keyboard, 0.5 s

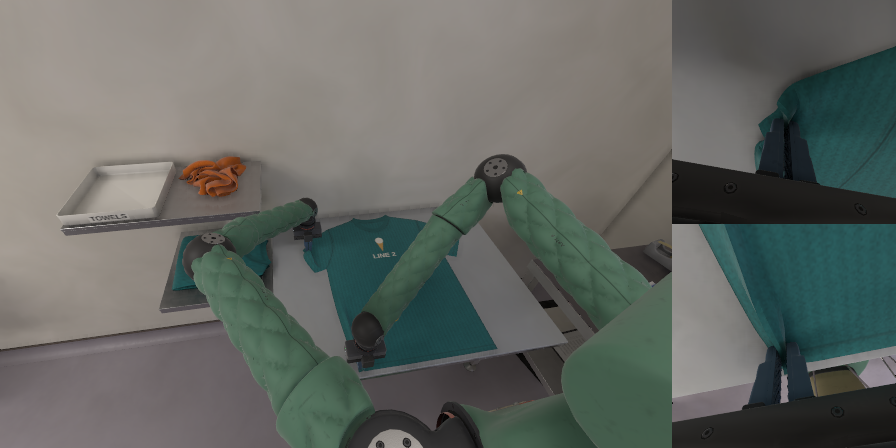R 96 951 411, 0 100 0, 99 0 16, 8. L -101 950 897, 0 100 0, 99 0 17, 4. Base. Camera 966, 1 67 74, 100 -2 0

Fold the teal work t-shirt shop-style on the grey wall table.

R> d9 r32 w1 x5 L> d11 r64 s1 x4
